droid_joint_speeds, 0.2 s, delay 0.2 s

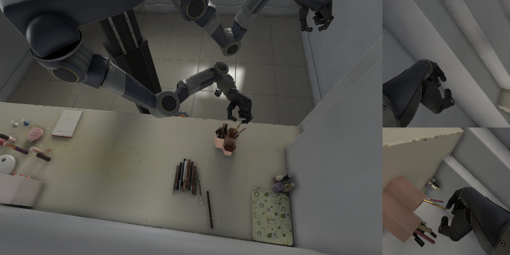R joints -49 52 -71 45 -26 -100 12, 433 169 140, 67 -74 -9, 71 67 -20, 10, tips 18 29 106, 18 65 108, 6 44 74, -10 41 64, -22 40 58. L joints 76 41 -7 106 66 -91 -30, 407 505 367, 57 0 -82, -82 0 -57, 10, tips 17 -29 107, 18 -65 108, 7 -44 74, -10 -40 66, -22 -39 59. Torso joints 594. Camera 631 -180 841, -39 24 -89, 61 79 -5

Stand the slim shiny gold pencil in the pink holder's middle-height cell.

[0.02, 0.18, -0.04, 0.35, 0.09, -0.32, -0.25, 0.90, 0.000, 0.000, 0.000, 0.000, 0.000, 0.000, 0.000, 0.000, 0.000, 0.000, -0.005, 0.001, 0.000, 0.000, 0.000, 0.00, -0.01, 0.00, 0.00, 0.00, 0.00, -0.01, 0.89, 0.000, 0.000, 0.000, 0.000, 0.000, 0.000, 0.000, 0.000, 0.000, 0.000, 0.000, 0.000, 0.000, 0.000, 0.000, 0.002]
